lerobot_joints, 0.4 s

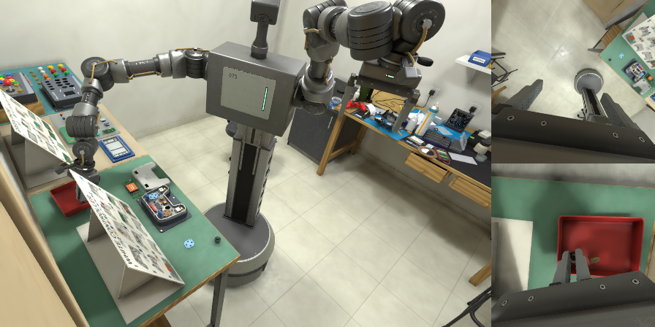R joints 84 51 -110 83 -49 -13 -52, 610 -446 41, 34 -4 -94, -13 -99 0, 11. L joints 146 -6 141 61 -81 115 69, 481 412 617, 0 0 -100, 0 -100 0, 110. Torso joints 814. Camera 1126 328 914, -74 -21 -63, -37 92 12
{"right_j1.pos": 84.2, "right_j2.pos": 50.9, "right_j3.pos": -110.5, "right_j4.pos": 82.7, "right_j5.pos": -49.2, "right_j6.pos": -13.1, "right_j7.pos": -52.3, "right_grip.pos": 10, "left_j1.pos": 146.1, "left_j2.pos": -5.6, "left_j3.pos": 141.1, "left_j4.pos": 60.8, "left_j5.pos": -80.5, "left_j6.pos": 114.8, "left_j7.pos": 68.6, "left_grip.pos": 100, "t1.pos": 814.4}

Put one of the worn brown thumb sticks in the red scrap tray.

{"right_j1.pos": 84.7, "right_j2.pos": 51.1, "right_j3.pos": -110.4, "right_j4.pos": 83.1, "right_j5.pos": -49.8, "right_j6.pos": -13.0, "right_j7.pos": -52.0, "right_grip.pos": 13, "left_j1.pos": 146.0, "left_j2.pos": -5.6, "left_j3.pos": 141.1, "left_j4.pos": 60.7, "left_j5.pos": -80.5, "left_j6.pos": 114.8, "left_j7.pos": 68.7, "left_grip.pos": 100, "t1.pos": 814.5}
